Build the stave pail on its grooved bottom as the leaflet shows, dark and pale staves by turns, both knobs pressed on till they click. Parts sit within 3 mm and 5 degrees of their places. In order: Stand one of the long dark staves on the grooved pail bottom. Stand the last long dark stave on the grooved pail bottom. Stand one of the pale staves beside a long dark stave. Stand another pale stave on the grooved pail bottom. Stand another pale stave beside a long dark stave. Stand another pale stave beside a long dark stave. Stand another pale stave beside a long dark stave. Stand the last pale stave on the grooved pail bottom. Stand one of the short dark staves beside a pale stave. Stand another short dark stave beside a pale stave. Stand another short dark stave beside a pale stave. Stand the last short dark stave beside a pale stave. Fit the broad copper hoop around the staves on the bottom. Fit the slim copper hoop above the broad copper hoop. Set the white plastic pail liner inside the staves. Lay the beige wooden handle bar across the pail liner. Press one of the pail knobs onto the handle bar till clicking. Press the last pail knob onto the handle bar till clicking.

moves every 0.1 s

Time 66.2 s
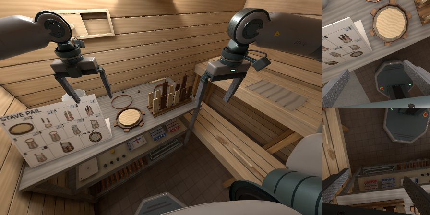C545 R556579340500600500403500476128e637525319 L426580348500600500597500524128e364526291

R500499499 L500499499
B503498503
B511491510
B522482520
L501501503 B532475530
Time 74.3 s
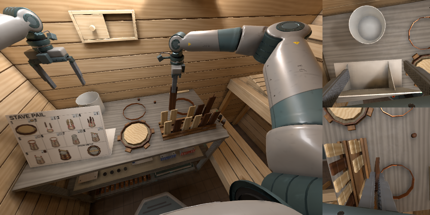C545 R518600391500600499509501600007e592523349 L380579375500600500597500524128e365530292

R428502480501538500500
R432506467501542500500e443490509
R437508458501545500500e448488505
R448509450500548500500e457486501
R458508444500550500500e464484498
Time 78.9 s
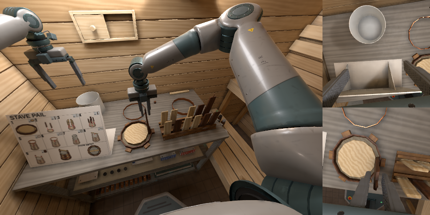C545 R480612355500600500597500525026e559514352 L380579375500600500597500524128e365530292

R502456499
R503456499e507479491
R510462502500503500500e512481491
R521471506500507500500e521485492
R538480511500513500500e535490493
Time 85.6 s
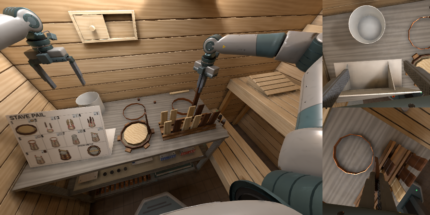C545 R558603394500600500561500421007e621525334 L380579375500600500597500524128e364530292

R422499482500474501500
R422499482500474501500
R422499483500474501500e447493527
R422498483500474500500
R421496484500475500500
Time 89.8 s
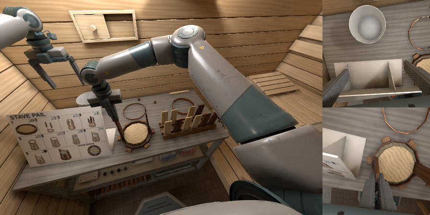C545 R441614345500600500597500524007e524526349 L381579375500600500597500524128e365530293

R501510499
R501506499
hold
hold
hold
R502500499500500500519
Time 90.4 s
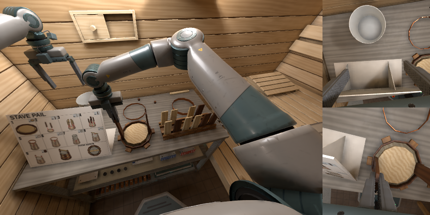C545 R440616345500600500597500524007e523528350 L381579375500600500597500524128e365530293

hold
hold
hold
R501495499
R501487499
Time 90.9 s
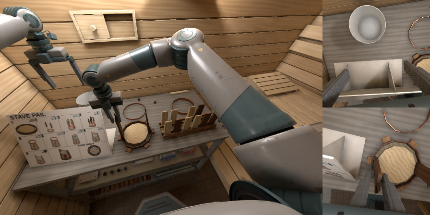C545 R441616345500600500597500524026e523528349 L381579375500600500597500524128e365530293

R501475499
R501463499
R501456499
R502456499
R508463499500497500500
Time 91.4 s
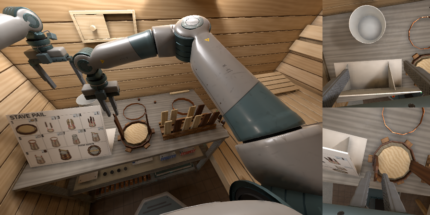C545 R440601345500600500597500525026e525520348 L381579375500600500597500524128e365530293

R518473498500491500500
R533483498500482500500
R549491497500473500500
R562499497500465500500
R570506497500460500500
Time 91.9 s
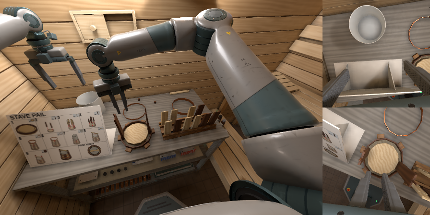C545 R457596345499600500584500555026e539517351 L381579375500600500597500524128e365530293

R572512498500457499500
R572515499500456499500e566518510
R572516501500456499500e567518506
R572517502500456499500e568519502
R572519503499456499500e569523499
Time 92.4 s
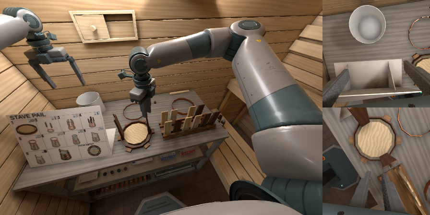C545 R486603345499600501535499594026e568523354 L380580375500600500597500524128e365530293

R571522505499456499500e569525495
R566526507500458499500
R558532507500461499500
R543535506500470499500
R527537504500480499500
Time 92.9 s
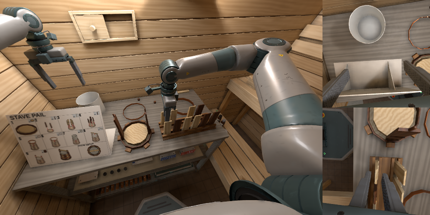C545 R510615349500600500482500598026e592534352 L380579375500600500597500524128e364530293

R513536502
R505533500500496500500
R502528499
R501521499
R501513499
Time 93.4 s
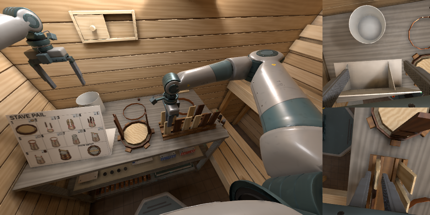C545 R512628349500600500476500597026e595543352 L380579375500600500597500524128e365530293

hold
R500502499
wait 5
R500499499
hold
hold
R500500499500500500474
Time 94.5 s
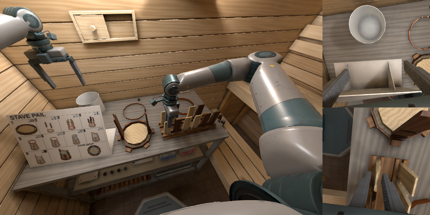C545 R512629349500600500476500597026e595544352 L380579375500600500597500524128e365530293

hold
hold
R501499499
R501495499e498496500
R501488499e500489499
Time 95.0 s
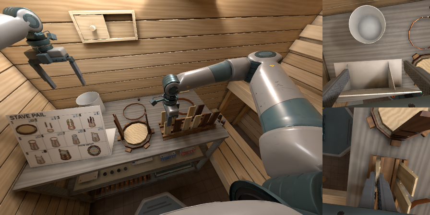C545 R512628349500600500476500597007e595544352 L380579375500600500597500524128e365530293

R500479499e499487499
R500471498e500484498
R493471495500498500500e494483500
R482477490500496500500e481487505 Le503499502
R466485483500493500500e462491510
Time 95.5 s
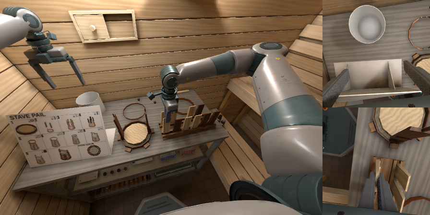C545 R508618347500600500473500596007e593537352 L380579375500600500597500524128e365530293

R449489477500489500500e444493514
R436491476500484500500e431496515
R427492479500480500500e421497512
R424493488500476500500e421500508
R424494500500471501500e424502503
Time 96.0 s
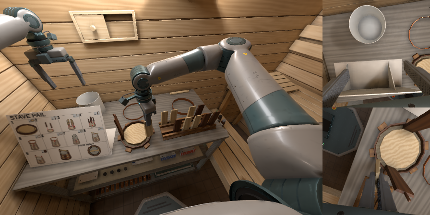C545 R481615340501600500449501586007e566534357 L380580375500600500597500524128e365529292

R427495516500468501500
R432497530500466502500
R438498541500465502500
R443500549501465502500
R449502546501467501500
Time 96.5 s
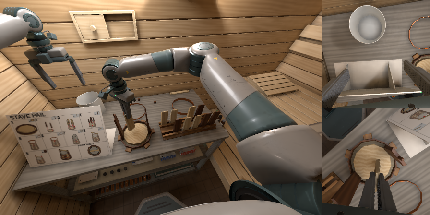C545 R453615354500600498415501552007e540538356 L380579375500600500597500524128e365529292

R455503536502470501500
R463503521502476501500
R471503508502484501500
R480502501
hold
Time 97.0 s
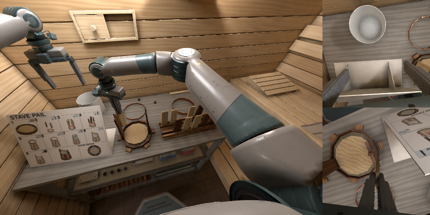C545 R439616361500600500404500527007e525542353 L381579375500600500597500524128e365529292

hold
hold
hold
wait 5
R502499499
hold
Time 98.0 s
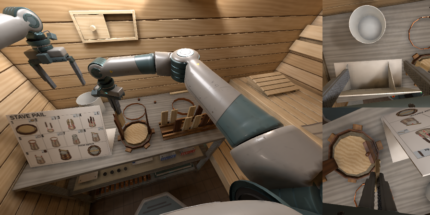C545 R439617361500600500404500527007e524542352 L381579375500600500597500524128e365529292

hold
R503502496
R505505493
R506510490
R506512489
R505513490
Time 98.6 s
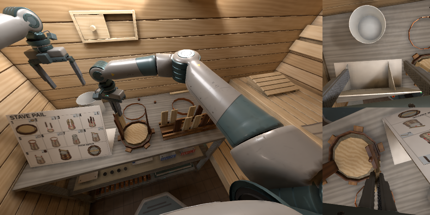C545 R440619358500600500404500527007e525543353 L381579375500600500597500524128e365529292

R504512492
R503512494
R502511496
R502512497
R502512498
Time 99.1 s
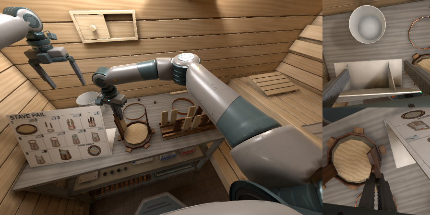C545 R441625356500600500404500527007e526546353 L381579375500600500597500524128e365529292

R501512498
R501510499
hold
hold
R502500498
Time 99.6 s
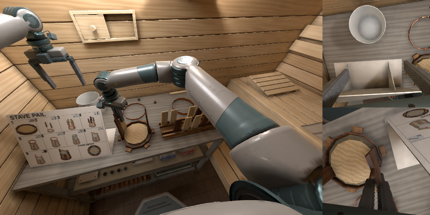C545 R441629356500600500404500527007e525549353 L381579375500600500597500524128e365529292

hold
hold
R502499499499500500500
hold
hold
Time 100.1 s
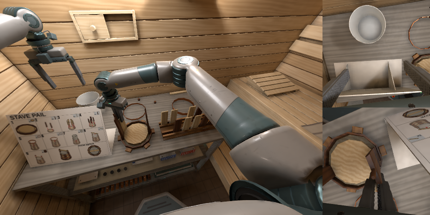C545 R441629356500600500404500527007e526549353 L381579375500600500597500524128e365529292

hold
R501499499500500500519
hold
R501499499
hold
R501495499
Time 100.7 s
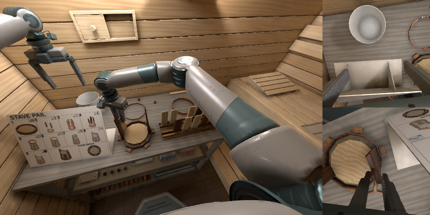C545 R441629356500600500404500527026e526549353 L381579375500600500597500524128e365529292

R501487499
R502476499
R503465499
R509459502500503500500
R520457505500507500500
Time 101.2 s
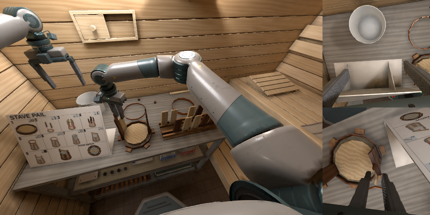C545 R441619356500600500404500528026e527543353 L381579375500600500597500524128e365529292

R536459511500514500500
R554464516500522500500e549474508
R566471518499528500500
R574479519499533500500
R577488517499535499500
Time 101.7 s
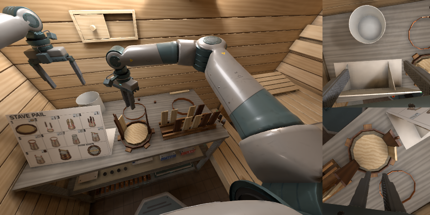C545 R462605362499600500417499556026e548533356 L381579375500600500597500524128e365529292

R579496515500537499500
R578504511500537499500
R578512508499536499500
R573522506499533499500
R566531504499528499500e556515492
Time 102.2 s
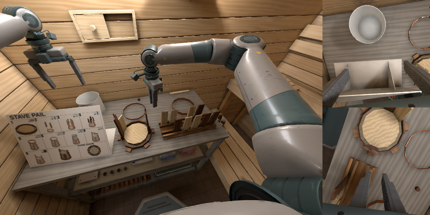C545 R493608368500600500456500590026e578533356 L380579375500600500597500524128e365529292

R551535502500521499500
R533535500500514499500
R517534499
R507532499500503500500
R502528499
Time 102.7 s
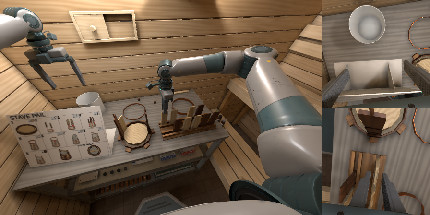C545 R507623369500600500475500597026e589541354 L380580375500600500597500524128e365529292

R501521499
R501514499
hold
hold
hold
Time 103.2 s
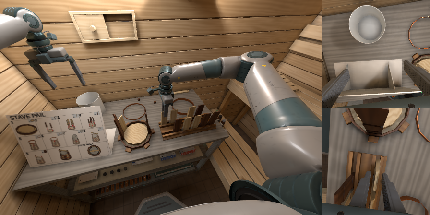C545 R507629369500600500475500597026e589545354 L380579375500600500597500524128e365529292

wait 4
R500500499
hold
hold
R500499499500500500474
hold
hold
R501499499
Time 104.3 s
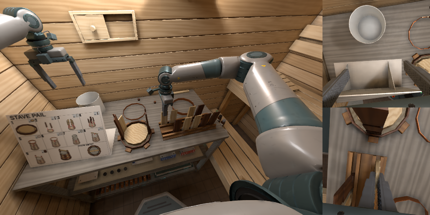C545 R507629369500600500475500597007e589545354 L380580375500600500597500524128e365529292

R501494499
R501487499
R500477499
R499470499
R491469500e489482501
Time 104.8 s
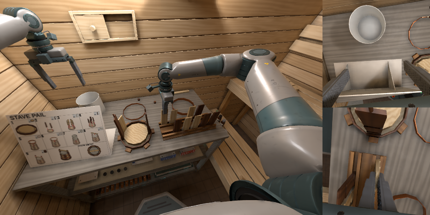C545 R507623369500600500475500597007e590542354 L380580375500600500597500524128e365529292

R477473502
R458480504
R439486505
R426492505
R420496504
